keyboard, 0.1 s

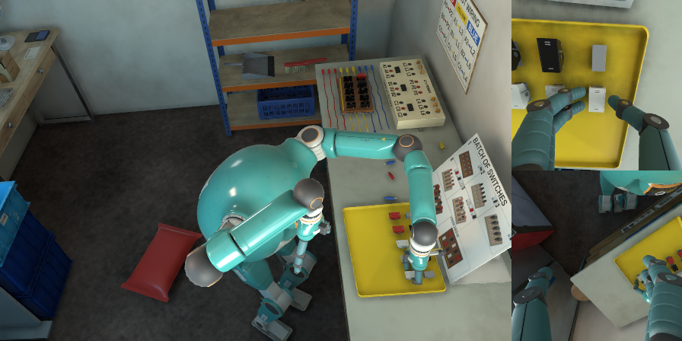R 29 1035 640, 0 100 0, 56 0 83, 126, tips 0 -75 146, 12 74 147, -12 74 147. L 356 1338 705, -1 100 0, 1 0 -100, 32, tips 0 25 145, 12 -24 146, -12 -25 146. Base. Camera 2188, -9 74 67, 99 12 0

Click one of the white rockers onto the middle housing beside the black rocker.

L> f1 x7 thumb 0 -2 0 index 0 2 0 middle 0 2 0
